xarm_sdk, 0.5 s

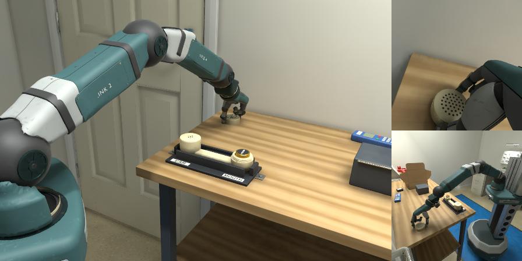R 715 439 16, -2 33 -95, 99 16 3, 34, tips 15 14 124, 15 82 125, 7 43 71. Base. Camera 106 -577 480, 39 83 -40, 91 -42 1
arm.set_servo_cartesian([715.1, 438.9, 16.2, 178.0, -19.0, 99.8])
arm.set_gripper_position(297)
arm.move_thumb(15.3, 14.0, 124.3)
arm.move_index(15.4, 81.7, 125.4)
arm.move_middle(6.5, 43.4, 70.9)
base.move(0.0, 0.0, 0.0)

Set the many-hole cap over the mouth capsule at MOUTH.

arm.set_servo_cartesian([714.8, 436.7, 34.2, 177.9, -19.0, 99.8])
arm.set_gripper_position(161)
arm.move_thumb(16.3, 28.0, 122.3)
arm.move_index(16.4, 68.3, 124.4)
arm.move_middle(6.6, 43.4, 65.1)
